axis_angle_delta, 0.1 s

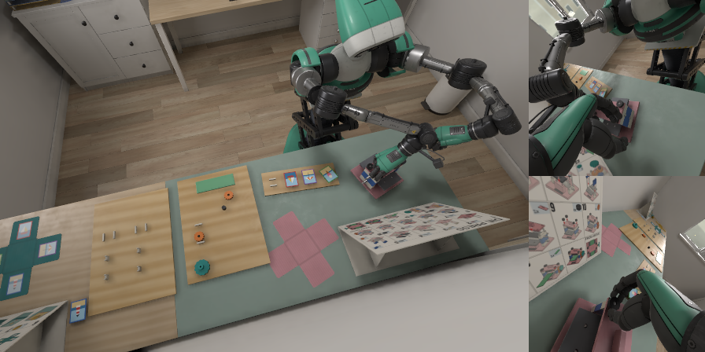R 578 -54 121, 0 0 -100, 18 -98 0, 17, tips 14 31 124, 24 63 125, 6 62 124, -10 43 56, -22 41 51. L 540 145 195, -1 0 -100, 49 87 0, 34, tips 15 -22 124, 23 -71 126, 7 -71 125, -10 -40 66, -22 -39 59. Base. Camera 887 -567 1021, -43 8 -90, 25 97 -4

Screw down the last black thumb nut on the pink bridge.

right position: 0.1 -0.1 0.2; rotation: 0.00 0.01 -1.00 4.0; gripper: 1.8; thumb: 0.0 -0.1 0.0; index: 0.0 0.1 0.0; middle: 0.0 0.1 0.0; ring: 0.0 0.0 0.0; little: 0.0 0.0 0.0
left position: 0.0 -0.1 0.2; rotation: -0.15 -0.89 0.43 0.2; thumb: 0.0 0.0 0.0; index: 0.0 0.0 0.0; middle: -0.1 -0.1 0.0; little: 0.0 0.0 0.0
base: 0.0 0.0 0.0
